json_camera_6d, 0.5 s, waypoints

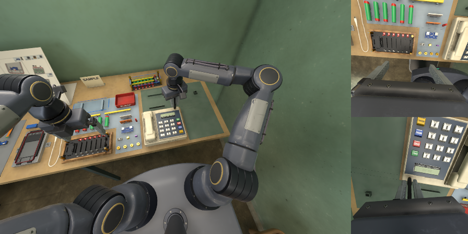R -4 -70 674, 0 55 84, -89 39 -25, 18. L -326 64 468, 0 54 84, 98 -17 11, 110. Base. Head -12 57. Camera 607, 0 -54 -84
{"right": {"position": [-0.004, -0.070, 0.674], "rotation": [0.462, 0.741, -0.488, -0.887, 0.389, -0.250], "gripper": 0.018}, "left": {"position": [-0.326, 0.064, 0.468], "rotation": [-0.201, -0.823, 0.531, 0.980, -0.169, 0.110], "gripper": 0.110}, "base": [0.000, 0.000, 0.000], "head": [-0.203, 0.999]}

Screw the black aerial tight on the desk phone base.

{"right": {"position": [-0.004, -0.070, 0.674], "rotation": [0.459, 0.742, -0.489, -0.889, 0.386, -0.248], "gripper": 0.006}, "left": {"position": [-0.326, 0.064, 0.467], "rotation": [-0.201, -0.824, 0.530, 0.980, -0.169, 0.110], "gripper": 0.110}, "base": [0.000, 0.000, 0.000], "head": [-0.203, 0.999]}
